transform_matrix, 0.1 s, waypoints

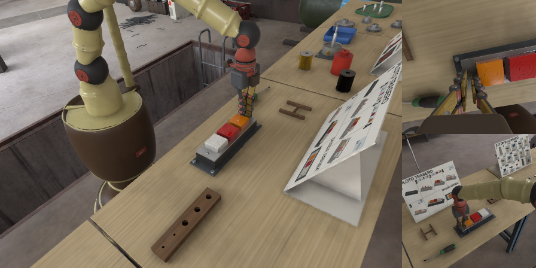R 619 208 64, 0 1 -100, -17 -98 -1, 7. Base. Camera 1005 -461 628, -51 56 -65, 78 62 -8
matrix: 0.985 -0.175 0.004 0.619 -0.175 -0.985 0.005 0.208 0.003 -0.006 -1.000 0.064; gripper: 0.007
base: 0.000 0.000 0.000

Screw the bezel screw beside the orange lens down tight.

matrix: 0.927 -0.376 0.003 0.620 -0.376 -0.927 0.003 0.209 0.002 -0.004 -1.000 0.063; gripper: 0.000
base: 0.000 0.001 0.000
